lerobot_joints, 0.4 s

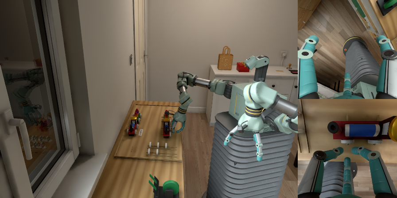R joints 97 55 -110 132 -140 94 11, 426 -262 842, 25 -8 -97, -74 -67 -13, 24, tips 0 -20 147, 17 10 146, -17 10 147. L joints 148 66 -117 105 -116 142 -48, 364 399 1131, 0 0 -100, 85 -52 0, 142, tips 0 82 147, 71 -41 147, -71 -41 147. Torso joints 296. Base. Camera 965 1107 1697, -23 -89 -39, -97 25 0
{"right_j1.pos": 97.2, "right_j2.pos": 54.6, "right_j3.pos": -110.3, "right_j4.pos": 131.6, "right_j5.pos": -140.2, "right_j6.pos": 93.8, "right_j7.pos": 11.1, "right_grip.pos": 17, "right_thumb_x.pos": 0.0, "right_thumb_y.pos": -19.8, "right_thumb_z.pos": 147.0, "right_index_x.pos": 17.2, "right_index_y.pos": 9.9, "right_index_z.pos": 146.5, "right_middle_x.pos": -17.1, "right_middle_y.pos": 9.8, "right_middle_z.pos": 146.9, "left_j1.pos": 148.1, "left_j2.pos": 65.9, "left_j3.pos": -117.2, "left_j4.pos": 105.2, "left_j5.pos": -116.4, "left_j6.pos": 141.7, "left_j7.pos": -47.9, "left_grip.pos": 100, "left_thumb_x.pos": 0.0, "left_thumb_y.pos": 82.0, "left_thumb_z.pos": 146.6, "left_index_x.pos": 71.1, "left_index_y.pos": -41.1, "left_index_z.pos": 146.5, "left_middle_x.pos": -71.1, "left_middle_y.pos": -41.0, "left_middle_z.pos": 146.5, "t1.pos": 296.0, "forward.pos": 0.0, "left.pos": 0.0, "turn_left.pos": 0.0}

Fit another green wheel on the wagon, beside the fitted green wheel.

{"right_j1.pos": 104.8, "right_j2.pos": 47.5, "right_j3.pos": -106.8, "right_j4.pos": 124.6, "right_j5.pos": -128.6, "right_j6.pos": 97.2, "right_j7.pos": 7.2, "right_grip.pos": 32, "right_thumb_x.pos": 0.0, "right_thumb_y.pos": -33.0, "right_thumb_z.pos": 147.0, "right_index_x.pos": 28.9, "right_index_y.pos": 16.5, "right_index_z.pos": 146.5, "right_middle_x.pos": -28.7, "right_middle_y.pos": 16.4, "right_middle_z.pos": 146.9, "left_j1.pos": 148.1, "left_j2.pos": 65.8, "left_j3.pos": -117.3, "left_j4.pos": 104.9, "left_j5.pos": -116.4, "left_j6.pos": 141.7, "left_j7.pos": -48.0, "left_grip.pos": 100, "left_thumb_x.pos": 0.0, "left_thumb_y.pos": 82.0, "left_thumb_z.pos": 146.6, "left_index_x.pos": 71.1, "left_index_y.pos": -41.1, "left_index_z.pos": 146.5, "left_middle_x.pos": -71.1, "left_middle_y.pos": -41.0, "left_middle_z.pos": 146.5, "t1.pos": 295.2, "forward.pos": -0.1, "left.pos": 0.0, "turn_left.pos": 0.0}
